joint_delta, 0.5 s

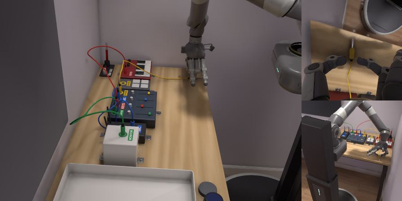R joints 3 65 -46 105 -98 -55 -3, 462 -313 826, -2 5 -100, -35 93 5, 27, tips 0 -26 158, 30 125 157, 0 24 160, -30 122 159. Torso joints 850. Base. Camera 436 1127 1564, 13 -83 -54, -98 -18 4

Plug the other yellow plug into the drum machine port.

R510523517490516517483499t500500500i500500500m500501499r500503497 B500500500
